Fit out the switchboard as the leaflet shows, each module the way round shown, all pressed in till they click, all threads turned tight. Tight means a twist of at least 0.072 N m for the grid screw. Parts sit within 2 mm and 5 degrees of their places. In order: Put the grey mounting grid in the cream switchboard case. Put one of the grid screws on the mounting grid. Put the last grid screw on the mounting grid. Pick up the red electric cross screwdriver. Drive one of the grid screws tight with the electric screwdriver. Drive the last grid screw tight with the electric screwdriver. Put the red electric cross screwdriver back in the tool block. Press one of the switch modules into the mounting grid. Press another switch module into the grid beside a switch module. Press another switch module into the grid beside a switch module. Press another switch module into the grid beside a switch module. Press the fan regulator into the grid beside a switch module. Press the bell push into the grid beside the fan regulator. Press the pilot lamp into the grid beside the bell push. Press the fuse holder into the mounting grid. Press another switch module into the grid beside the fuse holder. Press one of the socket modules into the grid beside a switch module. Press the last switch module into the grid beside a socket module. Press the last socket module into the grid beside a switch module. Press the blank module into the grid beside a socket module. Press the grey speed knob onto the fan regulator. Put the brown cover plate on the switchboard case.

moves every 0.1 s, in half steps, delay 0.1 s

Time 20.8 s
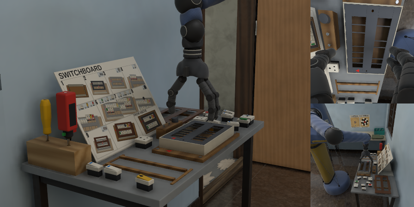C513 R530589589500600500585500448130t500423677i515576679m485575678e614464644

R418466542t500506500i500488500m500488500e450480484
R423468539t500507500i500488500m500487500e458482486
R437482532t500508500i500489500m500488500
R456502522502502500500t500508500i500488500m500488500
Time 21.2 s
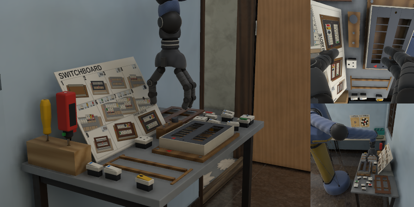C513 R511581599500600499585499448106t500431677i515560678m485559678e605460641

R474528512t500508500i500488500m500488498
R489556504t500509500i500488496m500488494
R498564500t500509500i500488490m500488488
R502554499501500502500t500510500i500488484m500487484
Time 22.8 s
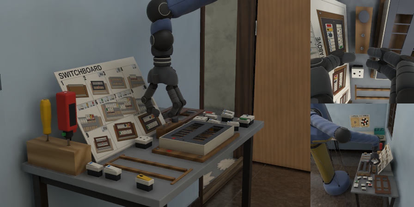C513 R506596602500600500585500447022t500475659i515520660m485520660e599468637

Rt500501499i500498499m500498499
Rt500501500i500501500m500500499
Rt500502500i500501500
Ri500501500m500501500
hold
R500496498
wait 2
R500518498
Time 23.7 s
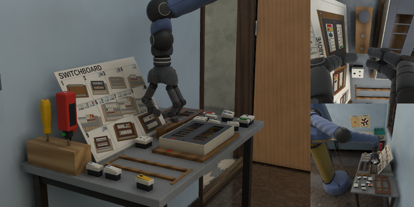C513 R506596602500600500585500447019t500479659i515520660m485519660e599468637

R500538498
R500542498
R500532498e492516492
R500514498
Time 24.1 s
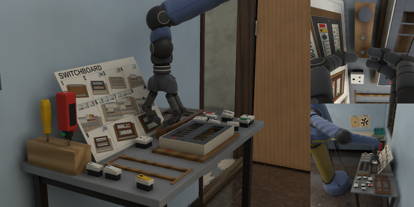C513 R506604602500600500585500447018t500479659i515520660m485519660e598471636

R501500496
hold
hold
Rt500504499i500496500m500496500
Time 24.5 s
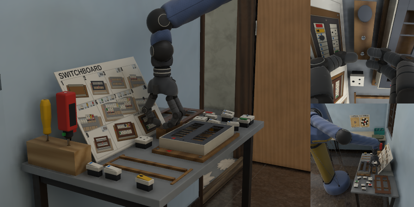C513 R506605602500600500585500447018t500479659i515520660m485519660e597472635

Rt500505499i500495500
Rt500505500m500495500
Rt500504500i500495500m500495500
Ri500495500m500496500
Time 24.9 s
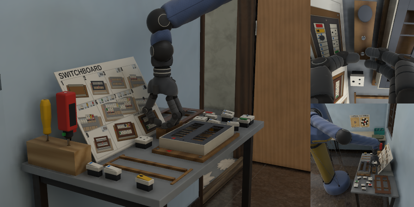C513 R506605602500600500585500447010t500483658i515515660m485515660e597472635

Rt500503500i500495500m500495500
Rt500503500i500495500m500495500
Rt500504500i500495500
Rt500504500m500496500
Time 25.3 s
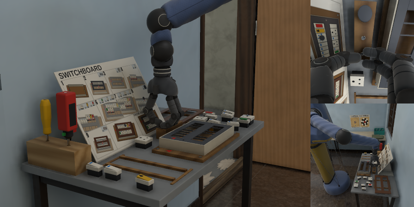C513 R506605602500600500585500447001t500487659i515510660m485510660e597472635

Rt500504500
Rt500500499m500499500
hold
R500496498t500500499i500498500m500499500
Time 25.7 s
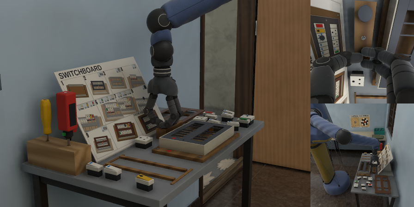C513 R506605602500600500585500447000t500489659i515507660m485507660e597472635

R500490498t500501500
R500482498
R501468494
R500456490
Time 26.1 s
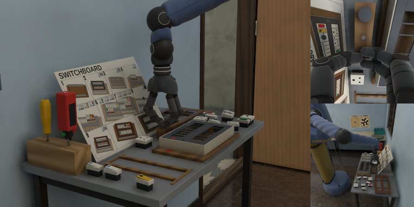C513 R506603602500600500585500447000t500490658i515506660m485506660e597471636

R501458471t500501500
R504470448
R503484425
R506490407
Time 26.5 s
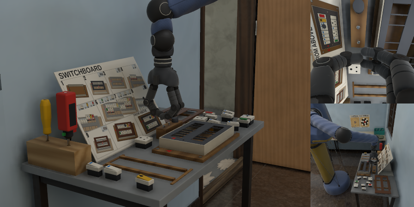C513 R506596594500600500585500447000t500490658i515506660m485506660e597468636

R508494397e466510480
R514496398e466510480
R533496411
R552498426
